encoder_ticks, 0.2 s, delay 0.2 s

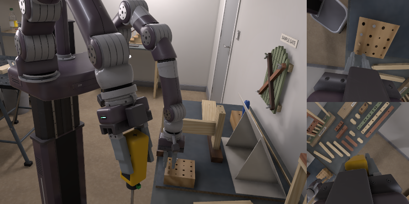R joints 15 36 6 89 6 26 -11, 587 -321 1248, 39 -6 -92, -15 -99 0, 46. L joints -17 53 49 57 0 21 135, 448 69 945, 0 0 -100, 88 47 0, 21. Torso joints 959. Base. Camera 848 -664 1572, -51 76 -41, 81 58 6
2220,2454,2122,3055,2117,2348,1919,46,1854,2651,2609,2694,2051,2284,3582,21,959,0,0,2048

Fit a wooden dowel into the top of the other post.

2220,2452,2122,3057,2117,2348,1919,36,1854,2720,2599,2652,2048,2262,3579,21,959,0,0,2048
